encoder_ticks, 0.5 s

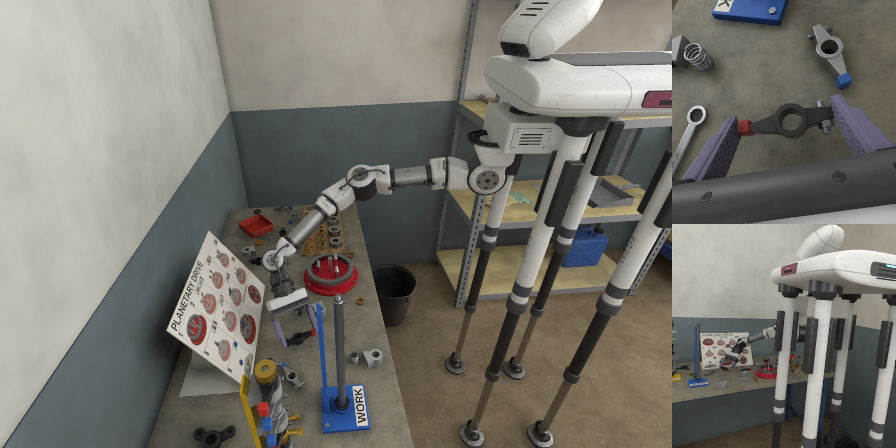R joints 8 86 -118 56 -27 64 -101, 766 322 47, -39 58 -71, 83 55 0, 87. Torso joints 660. Base. Camera 590 980 845, 8 -84 -54, -100 -7 -3
2140,3022,703,2682,1738,2771,902,87,660,0,0,2048

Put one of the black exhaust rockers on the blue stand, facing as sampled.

2179,3274,657,3011,1726,2573,1181,77,659,0,0,2048
